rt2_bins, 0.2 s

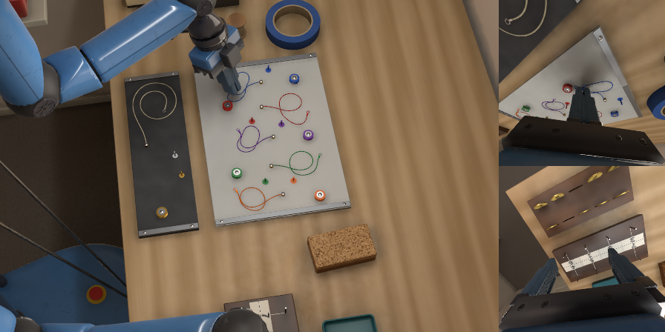R 482 -187 93, 0 0 -100, 0 100 0, 94. L 410 395 31, 26 -17 -95, 54 84 0, 2. Base. Camera 538 -501 1372, -5 47 -88, 100 7 -2

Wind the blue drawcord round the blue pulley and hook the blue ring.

0 128 128 128 128 128 128 0 129 128 131 128 128 128 255 128 128 128
